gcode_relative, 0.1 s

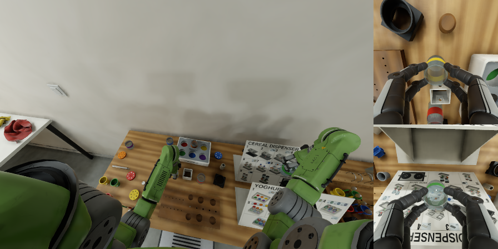R 430 -478 251, 0 0 -100, -5 100 0, 30, tips 19 -22 146, 18 24 146, -18 23 147, -18 -24 147. L 371 135 70, 0 0 -100, 100 -4 0, 31, tips 19 23 147, 18 -24 147, -18 -23 147, -18 24 146. Base. Camera 109 11 876, 63 10 -77, 16 -99 0

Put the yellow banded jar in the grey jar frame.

T1 G91 G1 X0.0 Y0.0 Z0.0 A0.0 B0.0 C0.0 S14.6
T2 G91 G1 X2.3 Y0.4 Z10.4 A0.0 B0.0 C0.0 S16.0
